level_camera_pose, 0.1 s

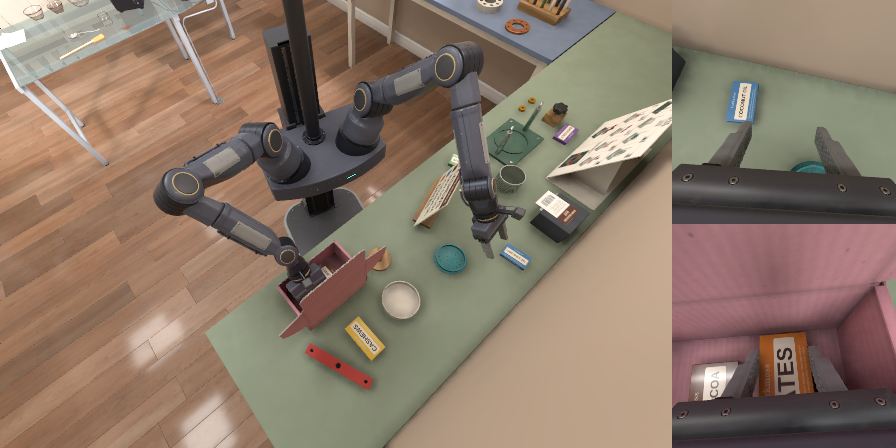R -102 1000 247, 39 79 -47, -77 0 -64, 54. L 439 898 388, 43 81 -40, -67 0 -74, 72. Base. Camera 1028, -5 88 47, 100 5 0
R475750312539579453423500436054 L610725347543581460433500426072 B500500500

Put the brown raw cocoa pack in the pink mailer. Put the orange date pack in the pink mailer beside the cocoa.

R474751312539580453423500436065
